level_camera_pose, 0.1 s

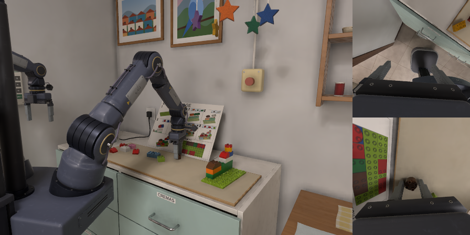R 10 372 1081, 0 100 0, -36 0 -93, 40. L -647 188 1061, 0 100 0, 98 0 -21, 110. Base. Camera 400, 0 17 99, 100 0 0
R503593520500600500464500407040 L338547515500600500598500479110 B500500500

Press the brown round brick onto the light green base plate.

R502593520500600500464500407000
